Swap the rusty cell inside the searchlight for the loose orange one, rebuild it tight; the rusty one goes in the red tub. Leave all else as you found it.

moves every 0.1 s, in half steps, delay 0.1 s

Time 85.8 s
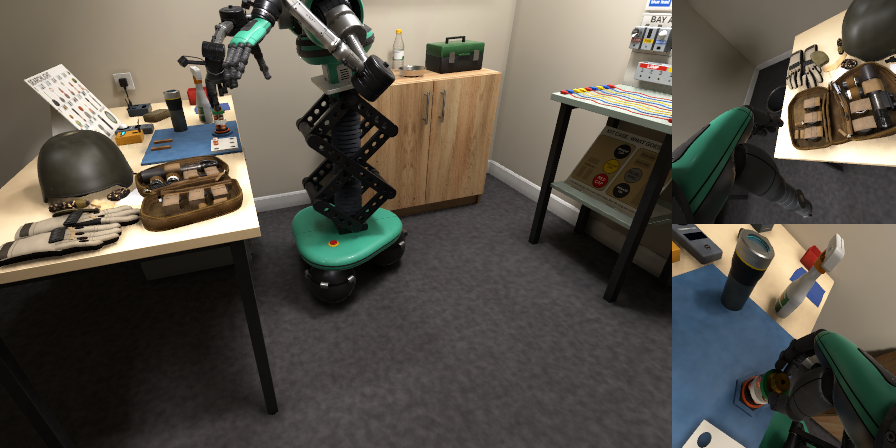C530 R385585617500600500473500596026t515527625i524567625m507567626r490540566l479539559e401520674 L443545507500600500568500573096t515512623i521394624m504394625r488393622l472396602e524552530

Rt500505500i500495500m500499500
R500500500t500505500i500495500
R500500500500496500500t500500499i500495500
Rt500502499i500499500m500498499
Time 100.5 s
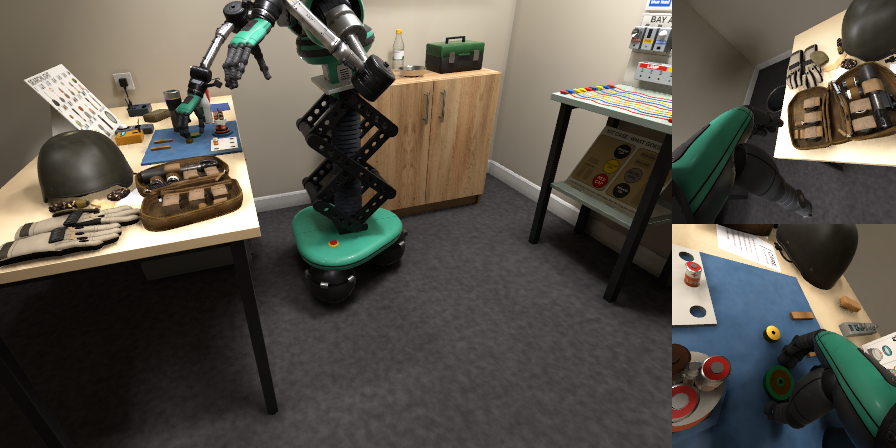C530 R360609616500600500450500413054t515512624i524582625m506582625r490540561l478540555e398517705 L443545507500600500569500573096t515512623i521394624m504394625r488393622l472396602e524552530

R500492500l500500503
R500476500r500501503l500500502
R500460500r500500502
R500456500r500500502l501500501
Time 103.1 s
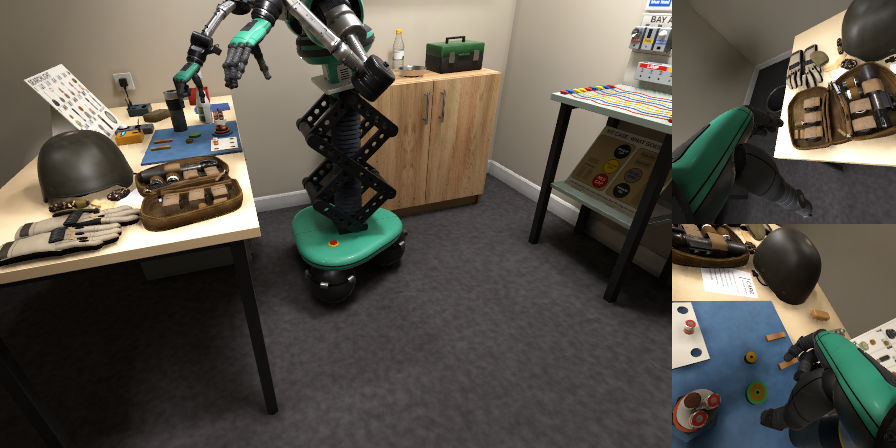C530 R369578616499600500440499420046t515504625i515587625m506543575r490540566l478539559e402498713 L443545507500600500569500573096t515512623i521394624m504394625r488393622l472396602e524552530

R616492501501514498500t500512500i500487500
R594508500501512498500t500510500i500488500e500498500
R559526499501508498500t500509500i500493500e495506490
R527526500t500509500i500495500
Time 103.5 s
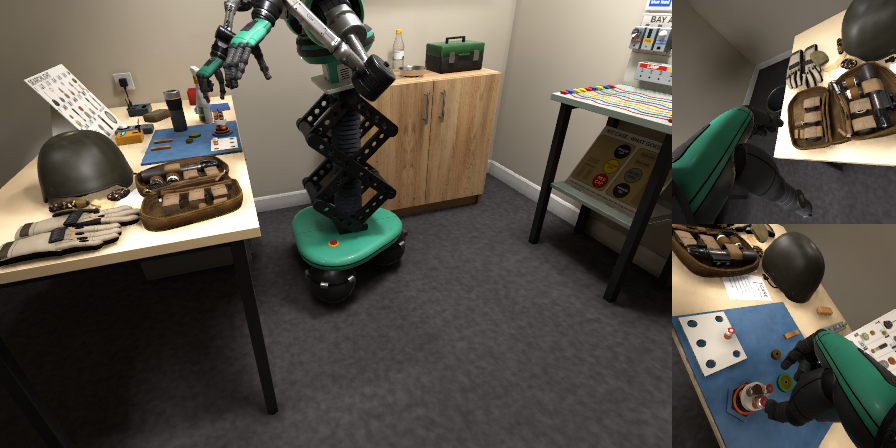C530 R388579616499600500434499425025t515517625i515572625m506543575r490540566l478539559e402498714 L444545507500600500568500573096t515512623i521394624m504394625r488393622l472396602e524552531

R510518501t500499500i500498500
Rt500503499i500492499m500500498r500501499l501500499
Rt500503500i500498500m500501500r500501500l501500500
Rt500504500i500499500
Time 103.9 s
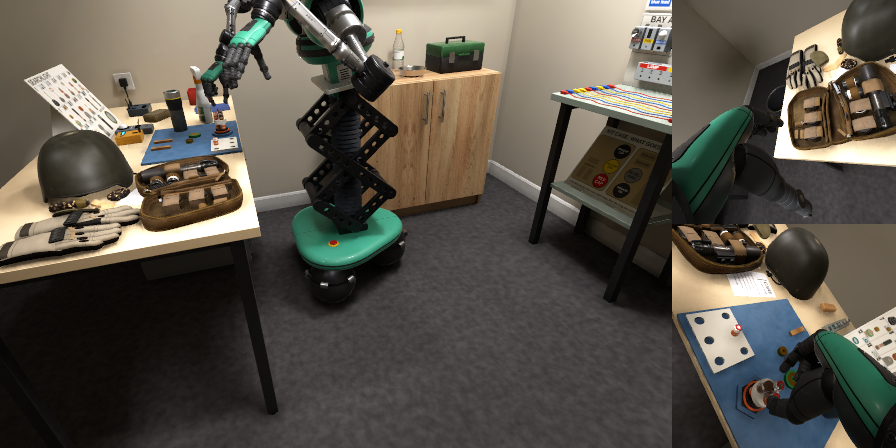C530 R389581616500600500433500425018t515522624i515567625m506543573r490540566l479539559e401499714 L443545507500600500569500573096t515512623i521394624m504394625r488393622l472396602e524552530

R500504500m500500501
R499524502t500502500i500498500
R497544503t500507499i500493499m500500497r500500498l500500498
R496550502t500501500i499500500m500501500r500499500l500500501
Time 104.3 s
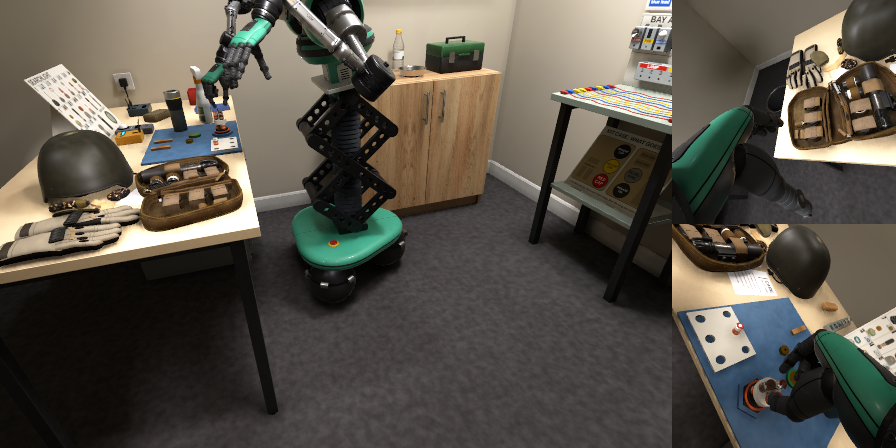C530 R389585617500600500433500425014t515526624i515566625m506543573r490541566l479539559e401502713 L443545507500600500569500573096t515512623i521394624m504394625r488393622l472396602e524552530

R497540500m500500501r500500501l500500501
R500524500t500498500r500500501
hold
Ri500501500
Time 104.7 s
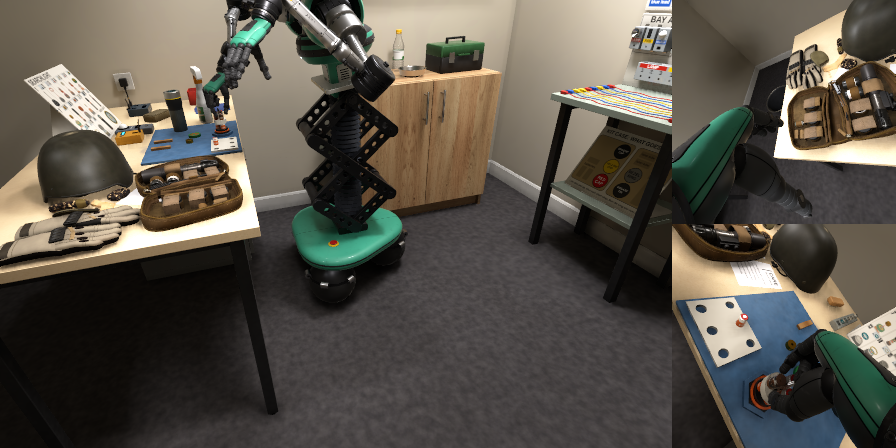C530 R388591617500600500433500425015t515526624i515568625m506543574r490540566l479539560e400505712 L443545507500600500568500573096t515512623i521394624m504394625r488393622l472396602e524552530

Rt500504500i500497500
Rt500505500i500495500
Ri500495500
Rt500504500i501495500
Rt500504500i501495500
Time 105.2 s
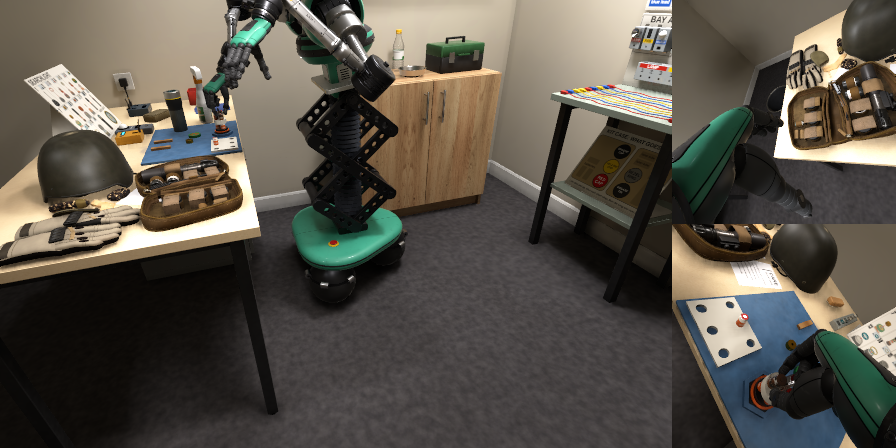C530 R388591617500600500433500425008t515530624i515563626m506543574r490540566l479539560e400505712 L443545507500600500568500573096t515512623i521394624m504394625r488393622l472396602e524552530

Rt500504500i501495500
Rt500500499i500498500
Rt500504499i500495498m500500499r500500499l500500499
Rt500505499i500494498m500500497r500500497l500500497
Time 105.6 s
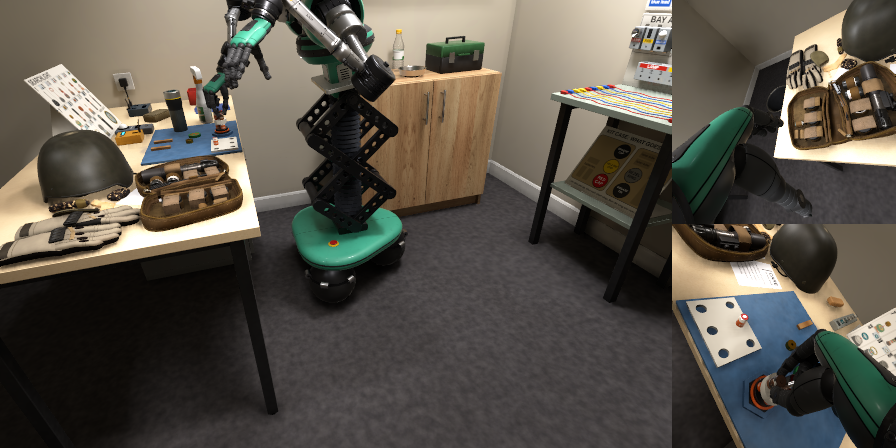C530 R388591617500600500433500425005t515532624i516561626m506543574r490540566l479539560e400505712 L443545507500600500568500573096t515512623i521394624m504394625r488393622l472396602e524552530

Rt501506499i501494498
Rm500500497r500500497l501500497
Rm500500497r500500497
Rt500506498m500500497r500500497l500501498
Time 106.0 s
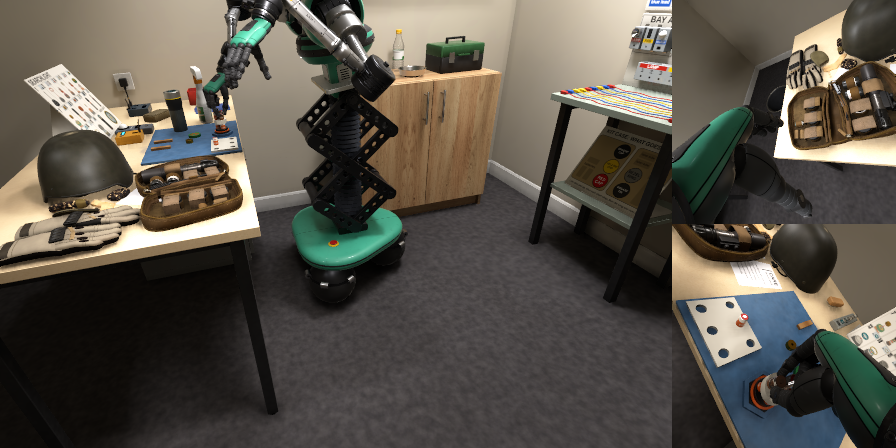C530 R388591617500600500433500425004t515532624i516559625m506544571r490540562l479539556e400505712 L443545507500600500569500573096t515512623i521394624m504394625r488393622l472396602e524552530

Rm500500497r500501498l500501498
R500492500
R502482501e503482500
R500468500m500500499r499501499
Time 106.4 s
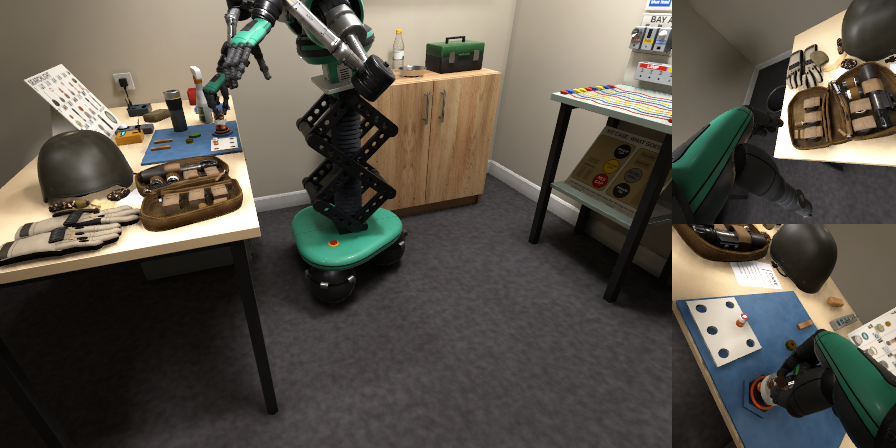C530 R388590617500600500433500425004t515532624i516560625m506544568r490541560l479541554e400504712 L443545507500600500568500573096t515512623i521394624m504394625r488393622l472396602e524552530

R500458500
R500446500
R502438501
R500430500500506500500
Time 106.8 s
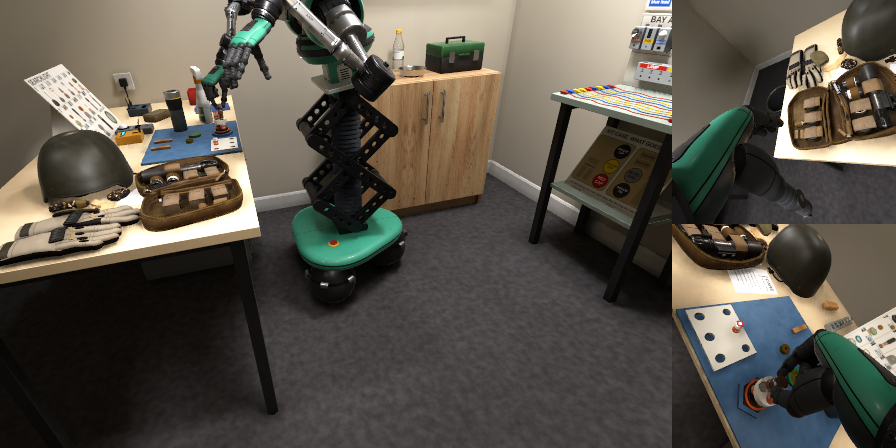C530 R388581617500600500433500425004t515532624i516560625m506544567r490541559l479541554e402498714 L443545507500600500569500573096t515512623i521394624m504394625r488393622l472396602e524552530

R501422498500514500500e513458506
R501408498500520500500e517448502
R502398501501522498500e521442503
R499390507501522498500
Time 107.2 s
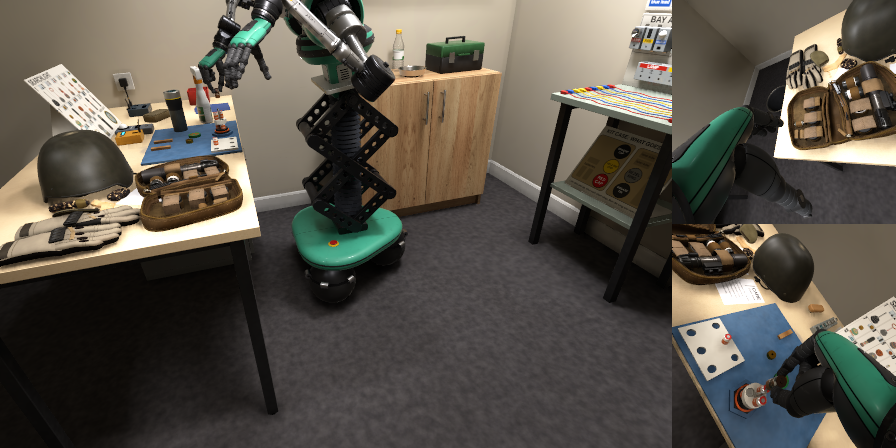C530 R388565617499600500426499433004t515532624i516560625m506544567r490541559l479541554e405489716 L443545507500600500568500573096t515512623i521394624m504394625r488393622l472396602e524552530

R493392517500522500500
R477406547500522500500
R463424582501522498500e537488573
R448452614501522498500e544508595
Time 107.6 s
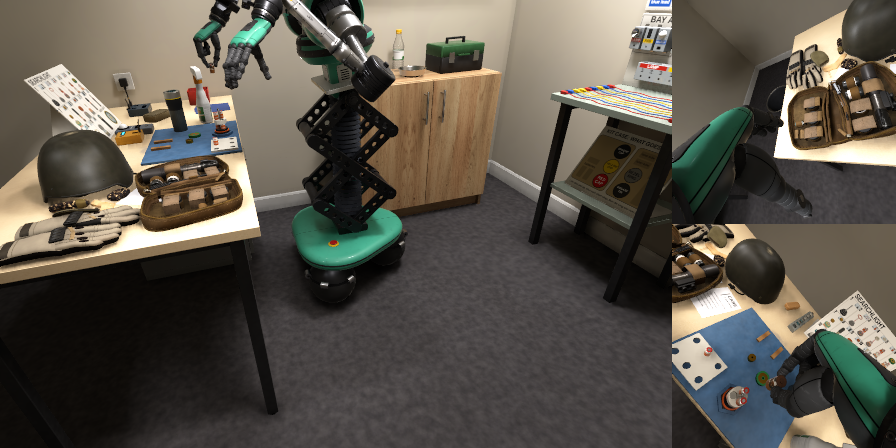C530 R386545623500600500417500445004t515532624i516560625m506544567r490541559l479541554e411483724 L444545507500600500569500573096t515512623i521394624m504394625r488393622l472396602e524552530

R438478632500520500500e549528605
R434496642500522500500e552546604
R435500643501522498500e556550594
R434500642503522500500e556552581
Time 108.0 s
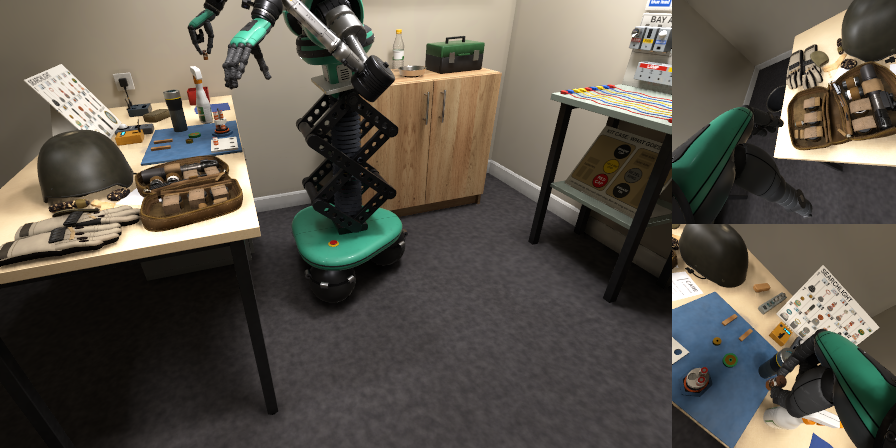C530 R374540649500600499409500458004t515532624i516560625m506544567r490541559l479541554e422491745 L443545508500600500569500573096t515512623i521394624m504394625r488393622l472396602e524552530

R432500640502522501500e555552567
R434500642502522501500e553552558
R434500642500522500500e551546548
R434500642503522500500
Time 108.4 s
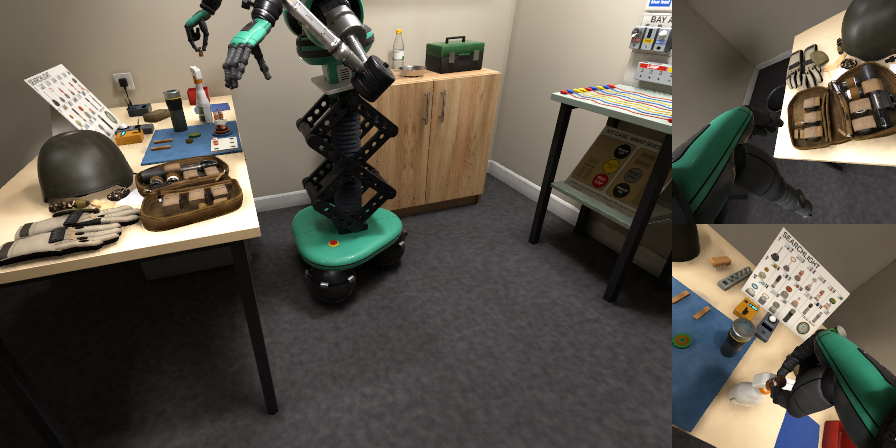C530 R361540677500600499404500472004t515532624i516560625m506544567r490541559l479541554e433501757 L443545507500600500568500573096t515512623i521394624m504394625r488393622l472396602e524552530

R434502642503522500500
R434500642502522501500
R434500642500522500500
R434498642502522501500
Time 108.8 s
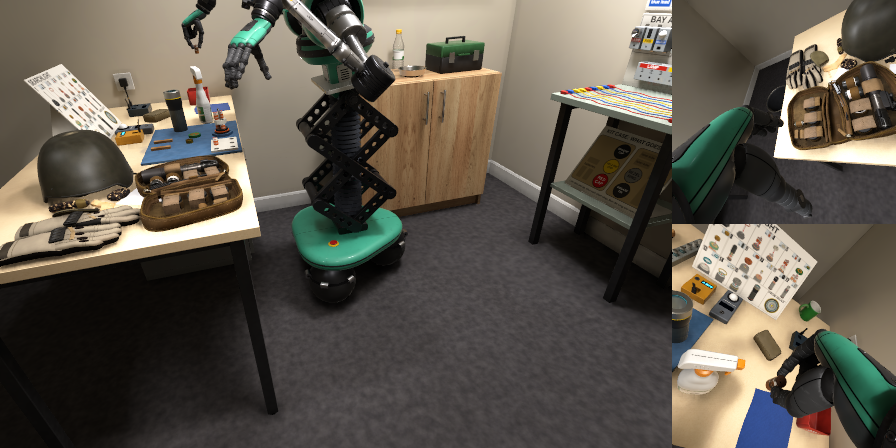C530 R348540706500600499401500487004t515532624i516560625m506544567r490541559l479541554e439507761 L443545507500600500569500573096t515512623i521394624m504394625r488393622l472396602e524552530

R435498640502522501500
R434498639502522501500
R434500639502522501500e482484487
R434504639502524501500e475478483
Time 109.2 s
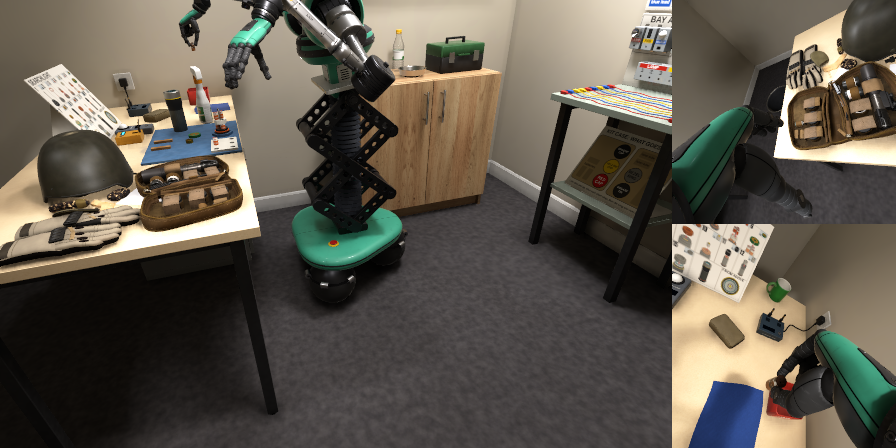C530 R335540734501600499400501502004t515532624i516560625m506544567r490541559l479541554e437507760 L443545507500600500569500573096t515512623i521394624m504394625r488393622l472396602e524552530

R434510639502524501500t501506499m500500499e463476475
R441532624502522501500
R450556602503522503500
R463582572503522503500
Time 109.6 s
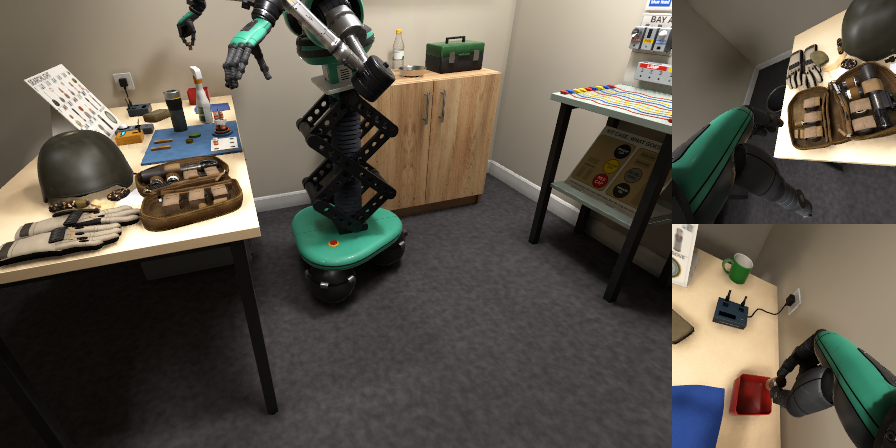C530 R323545761501600499401501517004t515532624i516560625m506544566r490541559l479541554e430504755 L443545507500600500568500573096t515512623i521394624m504394625r488393622l472396602e524552530

R476596543503522503500
R487606518502522501500
R493608505502524501500
R497604497502522501500
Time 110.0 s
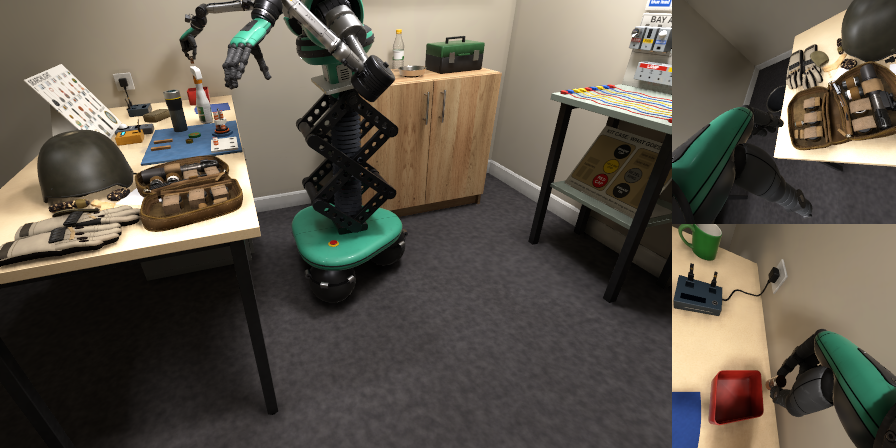C530 R319565769501600500405501532004t515533624i516560625m506544566r490541559l479541554e425509753 L443545508500600500569500573096t515512623i521394624m504394625r488393622l472396602e524552530

R498596496500522503500
R500568497499516502500
R498532499
hold
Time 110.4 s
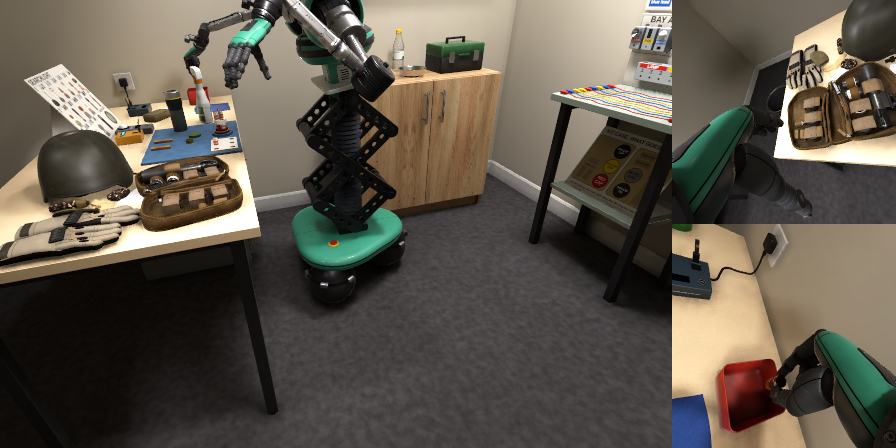C530 R319581769500600499410500544004t515533624i516560625m506544566r490541559l479541554e423512751 L443545508500600500569500573096t515512623i521394624m504394625r488393622l472396602e524552530

R501498498502500501500
hold
hold
R495532493
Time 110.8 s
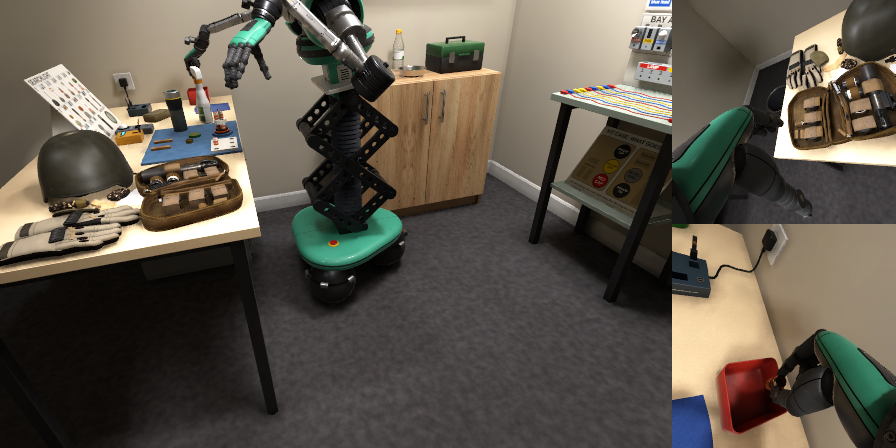C530 R319581769500600500410500544004t515533624i516560625m506544566r490541559l479541554e423512752 L443545507500600500569500573096t515512623i521394624m504394625r488393622l472396602e524552530

R492564485
R492588485
R495588493
R500576500
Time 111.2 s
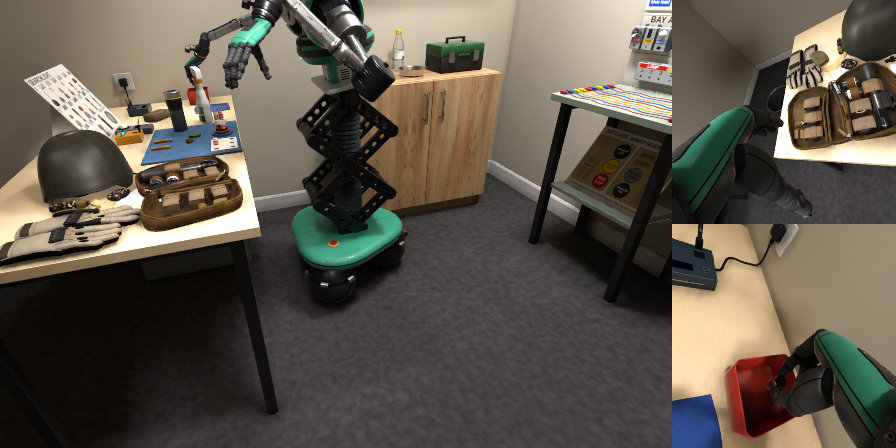C530 R317594766500600500410500544004t515533624i516560625m506544566r490541559l479541554e419518747 L443545507500600500568500573096t515512623i521394624m504394625r488393622l472396602e524552530

R502554501t501504499i500496499
R500526500t500501500i500499500
Rt500499500i500501500
R500500500t500499500i500501500
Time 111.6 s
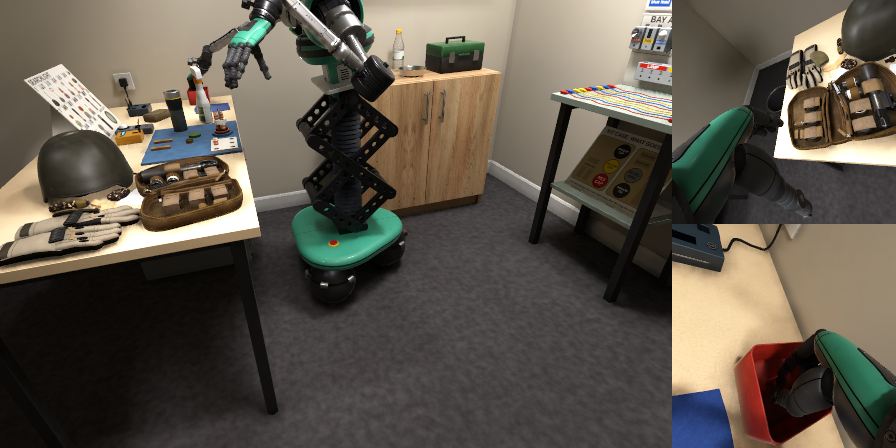C530 R318604766500600500410500544005t515532625i516560626m506544566r490541559l479541554e417522745 L443545508500600500568500573096t515512623i521394624m504394625r488393622l472396602e524552530

Rt500498500i500502500
Rt500498500i500502500
Rt500496500i500505500
Rt500497500m500499503r500500502l500500502
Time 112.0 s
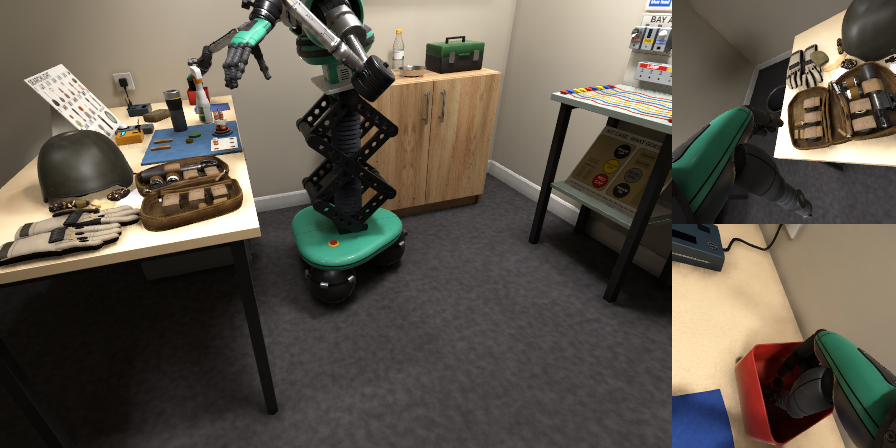C530 R318604766500600500410500544009t515529625i516563626m506544566r490541559l479541554e417522745 L443545507500600500569500573096t515512623i521394624m504394625r488393622l472396602e524552530

Ri499503500m500498504r500499505l500500503
Rm500498504
Rm500500502r500499503l500500502
Rm500500502r500500502
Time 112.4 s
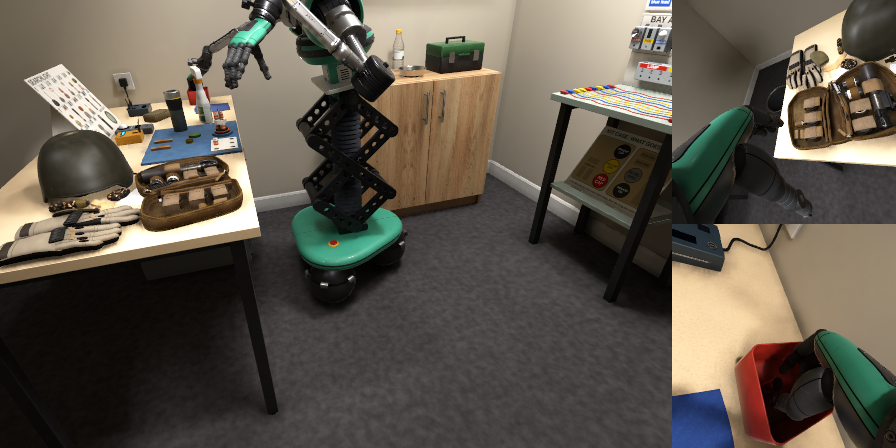C530 R318604766500600500410500544012t515527625i515567626m506542570r490540564l478540557e417522745 L443545507500600500568500573096t515512623i521394624m504394625r488393622l472396602e524552530

Rm500500502l500500501
Rm500500502
Rr500500501
Rm500501501l501499501
R500484500m500501501
R500458500
R500434500m500501501l500499501
